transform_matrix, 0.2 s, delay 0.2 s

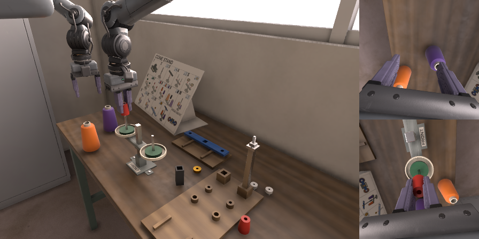R 282 98 197, 0 0 -100, -100 -4 0, 20. L 244 359 184, 0 0 -100, 99 -13 0, 76. Base. Camera -9 -592 528, 54 70 -46, 80 -61 1
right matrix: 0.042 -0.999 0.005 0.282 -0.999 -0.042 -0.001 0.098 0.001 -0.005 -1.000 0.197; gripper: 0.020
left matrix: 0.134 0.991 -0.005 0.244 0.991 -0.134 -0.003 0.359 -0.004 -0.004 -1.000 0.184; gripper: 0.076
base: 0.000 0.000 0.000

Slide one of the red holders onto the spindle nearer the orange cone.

right matrix: 0.042 -0.999 0.004 0.282 -0.999 -0.042 -0.001 0.098 0.001 -0.004 -1.000 0.182; gripper: 0.000
left matrix: 0.134 0.991 -0.005 0.243 0.991 -0.134 -0.002 0.360 -0.002 -0.005 -1.000 0.184
